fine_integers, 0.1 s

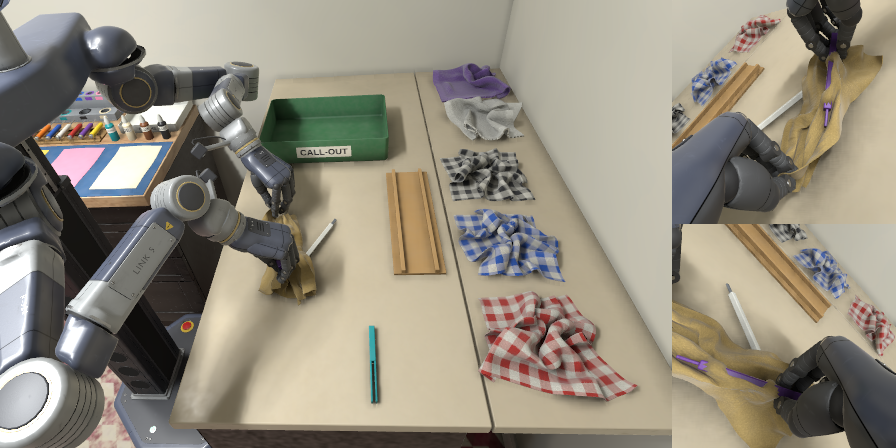R 432 -135 46, 0 0 -100, 97 24 0, 0, tips 14 47 121, 21 55 126, 4 52 124, -13 48 122, -27 51 109. L 400 37 33, 2 -11 -99, -86 50 -7, 0, tips 13 -43 124, 21 -50 126, 5 -50 127, -12 -47 121, -28 -49 109. Base. Camera 602 -637 641, -7 71 -70, 100 4 -7
43187,-13518,4554,-19330,-24716,-35,0,1441,4688,12117,2143,5549,12558,378,5215,12442,-1255,4815,12158,-2736,5054,10935,40045,3735,3266,15432,-26838,1630,0,1288,-4283,12355,2148,-4989,12554,458,-5008,12666,-1213,-4673,12148,-2807,-4866,10926,0,0,0

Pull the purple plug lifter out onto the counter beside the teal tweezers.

43330,-14036,4798,-19333,-24720,-41,0,2030,7532,10423,1959,3383,11541,485,4448,11969,-1255,4806,12158,-2727,5050,10935,40034,3752,3257,15425,-26842,1620,0,2026,-7848,10273,1861,-2759,11386,501,-3643,11901,-1211,-4752,12172,-2790,-4935,10925,-2,-1,0
